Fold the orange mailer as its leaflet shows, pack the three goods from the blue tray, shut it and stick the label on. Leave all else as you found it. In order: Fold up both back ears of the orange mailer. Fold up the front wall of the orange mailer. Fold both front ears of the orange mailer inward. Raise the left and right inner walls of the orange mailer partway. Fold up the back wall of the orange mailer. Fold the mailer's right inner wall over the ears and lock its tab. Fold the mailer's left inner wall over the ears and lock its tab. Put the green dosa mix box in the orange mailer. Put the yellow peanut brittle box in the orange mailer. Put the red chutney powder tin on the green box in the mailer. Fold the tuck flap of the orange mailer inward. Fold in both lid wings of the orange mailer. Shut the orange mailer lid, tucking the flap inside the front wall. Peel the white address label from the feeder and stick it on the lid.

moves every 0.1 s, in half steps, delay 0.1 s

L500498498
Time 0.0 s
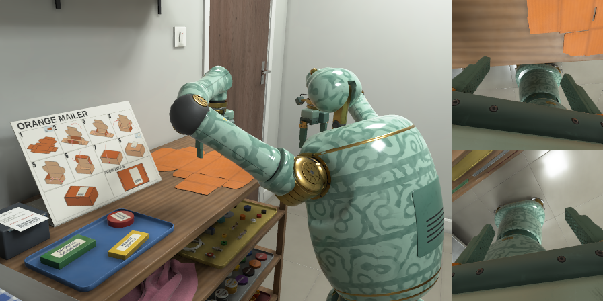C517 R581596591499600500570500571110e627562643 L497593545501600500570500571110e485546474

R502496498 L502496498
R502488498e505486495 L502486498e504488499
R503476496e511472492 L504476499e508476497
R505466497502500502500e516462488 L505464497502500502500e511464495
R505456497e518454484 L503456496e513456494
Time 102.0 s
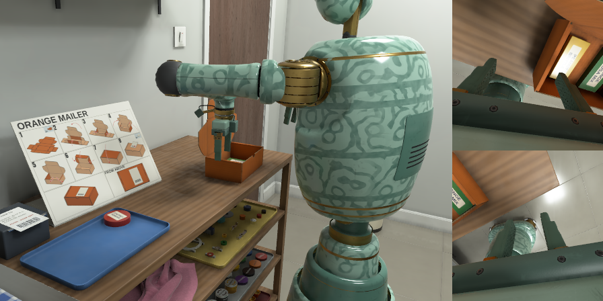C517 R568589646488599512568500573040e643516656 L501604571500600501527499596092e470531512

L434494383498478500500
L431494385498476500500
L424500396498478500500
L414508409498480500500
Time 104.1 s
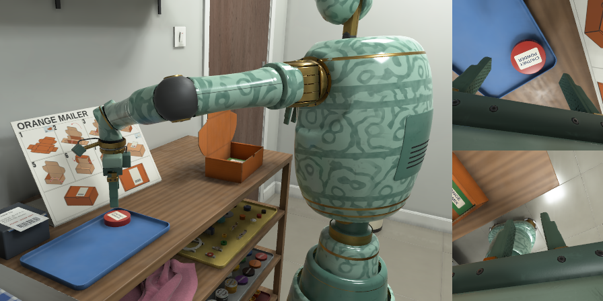C517 R568589646488599512568500573040e643516656 L432611498500600500476500597106e481533450

L507572497e487510520
L505578497500500500497
L502556500500500500497
L505534497500500500497
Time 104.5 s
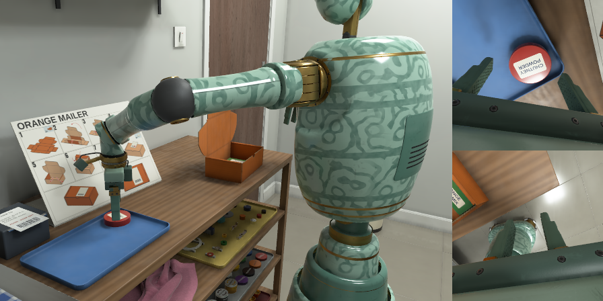C517 R568589646488599512568500573040e643516656 L433622498500600500476500597102e479534453

L503514492500500500497
L502506488500500500497
L502510488500500500497
L501510490498500500497
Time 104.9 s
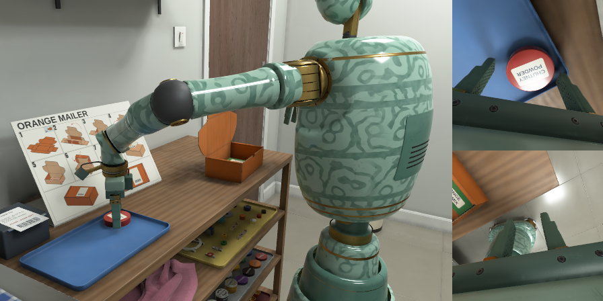C517 R568589646488599512568500573040e643516656 L434627497500600501476499597096e479536454

L503508492496500499497
L502500498498498500497
R502498500 L502498500500500500497
L500498500500500500497
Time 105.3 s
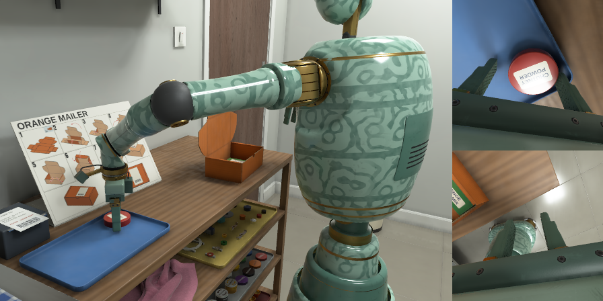C517 R568589646488599512568500573040e643516656 L434628496500600500475500597090e479536454

L500498500500500500497
L500498500500500500497
L500498500500500500497
L500500500500500500497
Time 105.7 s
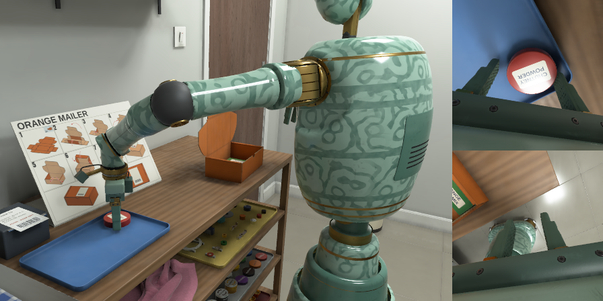C517 R568589646488599512568500573040e643516656 L434628496500600500476500597084e479536454

L500500498500500500497
L500500498500500500497
L500498498500500500497
L502498500500500500497
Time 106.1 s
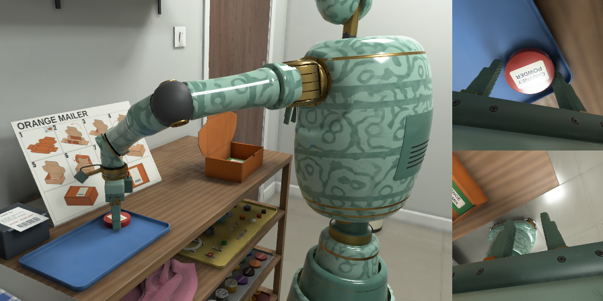C517 R568589646488599512568500573040e643516656 L434628496500600500476500597078e479536454

L502498500500500502497
L500500500500500502497
L500500500500500500497
L500500500500500500497
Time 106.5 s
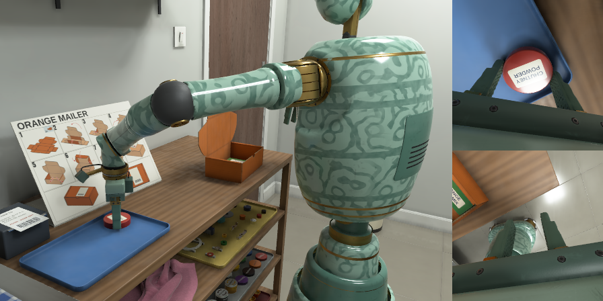C517 R568589646488599512568500573040e643516656 L434628496500600500476500597072e479536454

hold
L500500498500500500497
L500500498500500500497
L500500500500500500497
hold
L502500500500500500497
hold
L500496500
L502474500
L507450505
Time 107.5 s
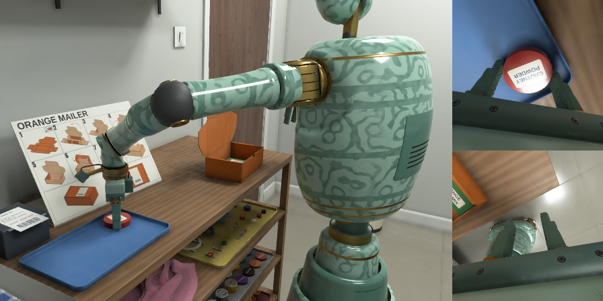C517 R568589646488599512568500573040e643516656 L434628496500600500476500597071e479536454

L531444527500506500500
L555450550500510500500
L569454566500514500500
L575456569500514500500
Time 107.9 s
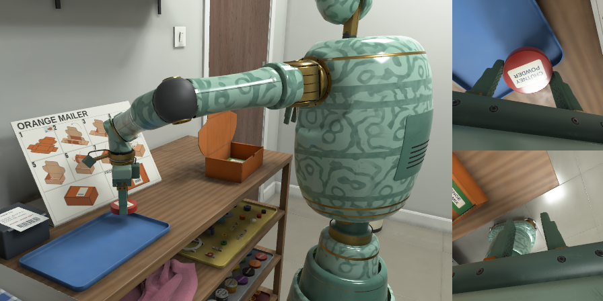C517 R568589646488599512568500573040e643516656 L440618501500600500479500598071e481533450

L586462579500516498500
L593472584500518498500
L600476591500518498500
L600476591500518500500e469494560
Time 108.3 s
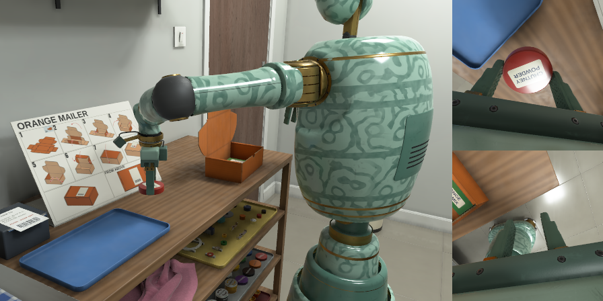C517 R568589646488599512568500573040e643516656 L456610517500600500490500600071e479533453

L600474593500518500500e466488572
L598474591500520498500
L600476593500520498500
L596478592500520498500
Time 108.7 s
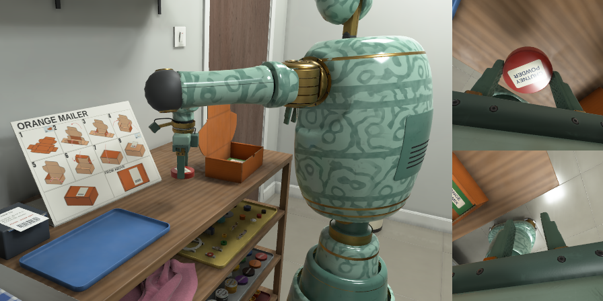C517 R568589646488599512568500573040e643516656 L476605537499600500504500600071e472531468

L584484603500520498500
L575492614500524498500
L568498619502526500500
L566500617502524500500
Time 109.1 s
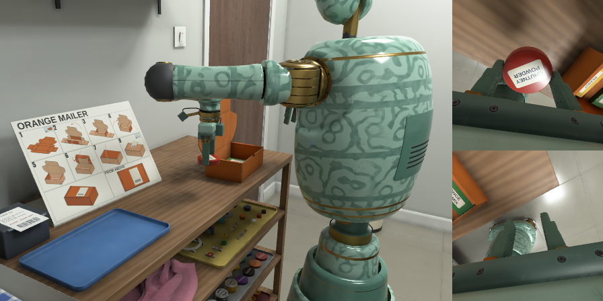C517 R568589646488599512568500573040e643516656 L493602558500600499519501598071e468530494

L561500614502520498500
L553502609502516498500
L546504605502510498500
L540504603502506500500
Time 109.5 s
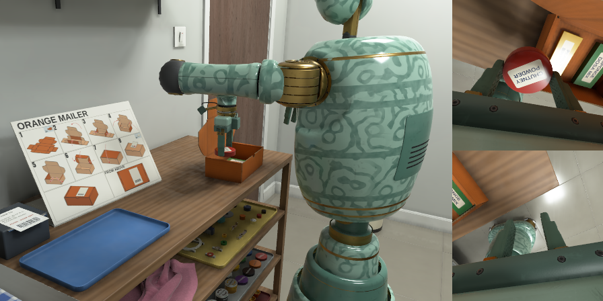C517 R568589646488599512568500573040e643516656 L506603581500600500533500594071e473531520

L538504600502506500500
L537506598502506500500
L537506598
L535510596502504498500
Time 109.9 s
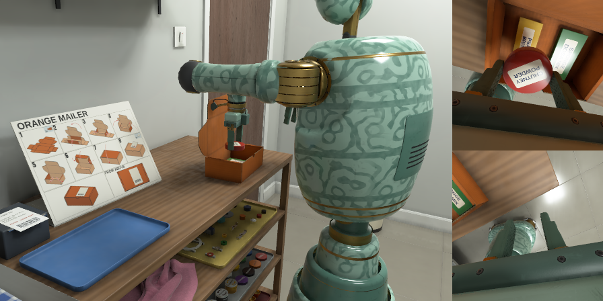C517 R568589646488599512568500573040e643516656 L514604602500600499537501593071e483533539

L522528572
L506550543502502500500
L497568520
L495574507
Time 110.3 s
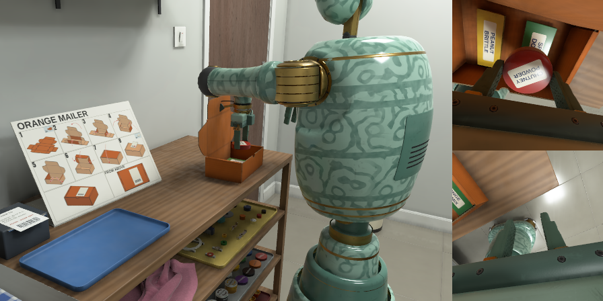C517 R568589646488599512568500573040e643516656 L519609618500600499539501592071e495539552

L496566501
L496548499500500500510
L498524498
L498508498
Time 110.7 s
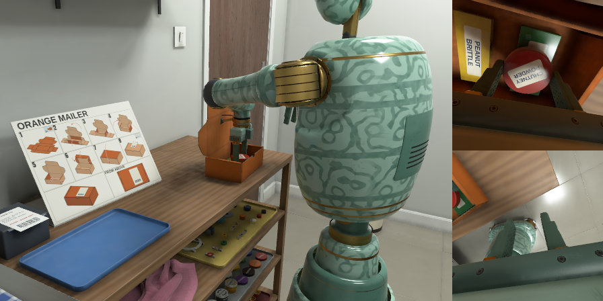C517 R568589646488599512568500573040e643516656 L518623619500600500540500592076e499547553

hold
hold
L500500500
hold
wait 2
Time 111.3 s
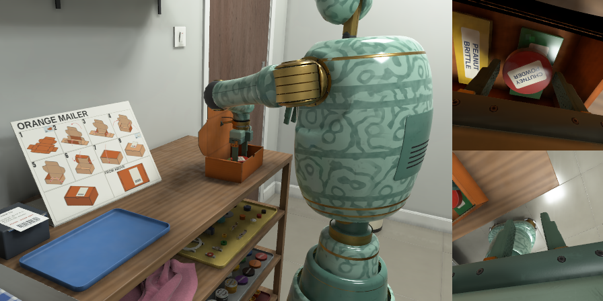C517 R568589646488599512568500573040e643516656 L518624618500600500540500592081e499548552

hold
hold
L500498498
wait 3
L500456498
L503414492502502500497
L510408469502514500500
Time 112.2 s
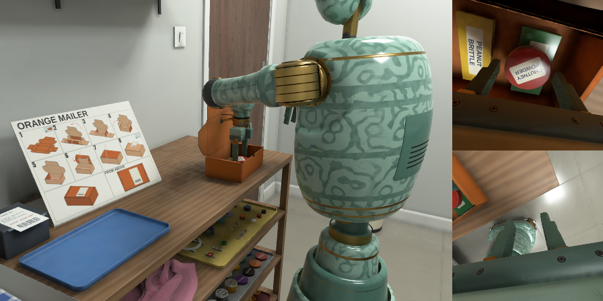C517 R568589646488599512568500573040e643516656 L518618618500600500540500592081e498546552

L521430440500526500497
L527442423498534500497
L527450423498534500497
L518468448498524500497
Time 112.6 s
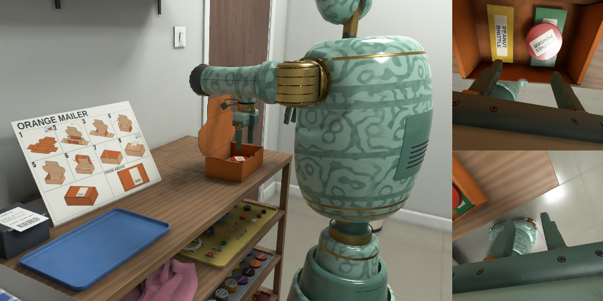C517 R568589646488599512568500573040e643516656 L522604607500600501556499583074e489536546

L507486477498510500497
L503498494498502500497
L500500498498500500497
L500500498500500500497
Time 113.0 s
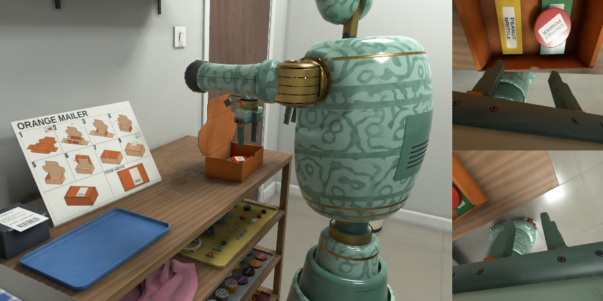C517 R568589646488599512568500573040e643516656 L524601602500600500562500579068e486533542

L500498498500500500497
L500498500500500500497
L500498500500500500497
L500500500500500500497 B501494507
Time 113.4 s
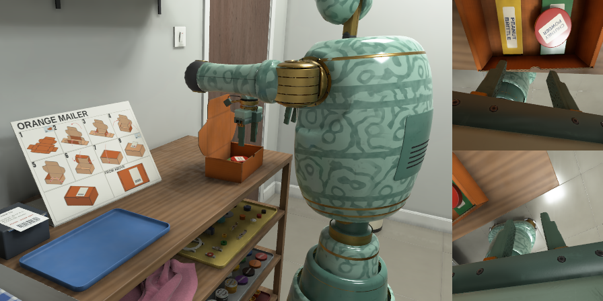C517 R568589646488599512568500573040e643516656 L524601602500600500562500579062e486533542

L500500498500500500497 B502483519
L502500500500500500497 B504470533
L504500503500500500497 B506459545
L503500505500500500497 B508452554
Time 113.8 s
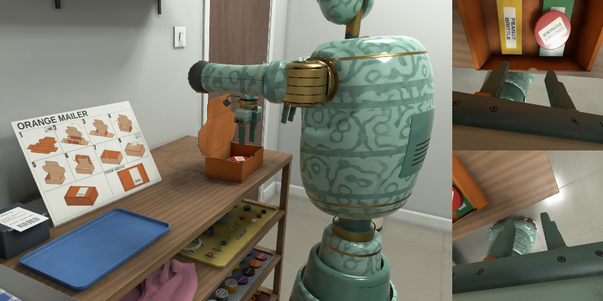C517 R565589650487599511563500578040e640516663 L524601603500600501557500582056e489533542

L500500500500500500497 B510447560
L500500500498500500497 B510446561
L500498500498500500497 B509450557
B507455551
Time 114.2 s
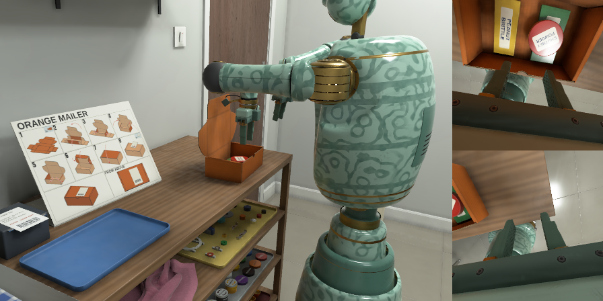C517 R556589661485599508549500587040e628516685 L523601608500600500542500591050e499533541

L500498498 B505465538
B503477525
hold
hold
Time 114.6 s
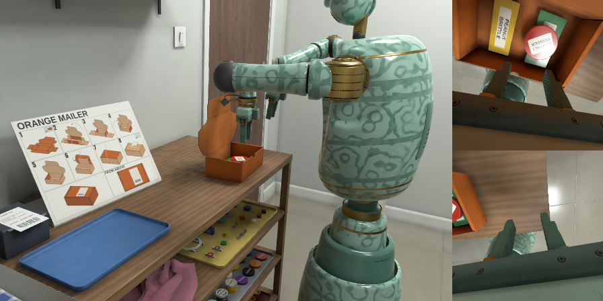C517 R550589666485599507540500592040e618516700 L523601611500600500533500595050e506533542

hold
hold
hold
R487478480500476498500 L484488473511522506500
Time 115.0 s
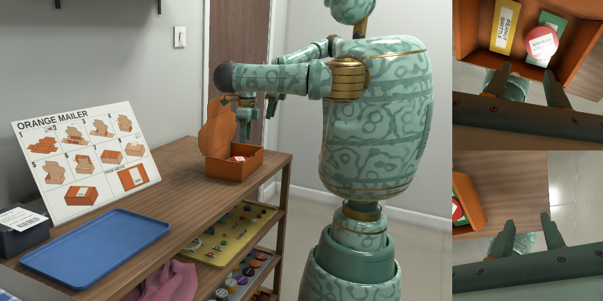C517 R550589666485599507540500592040e617516700 L523601610500600500533500595050e506533542

R474456458501450494500 L465476445525542510497
R465442445503438492500 L456470427531552512500
R467444447503438492500 L458472429529554512500
R468446453501440494500 L461470434529554512500
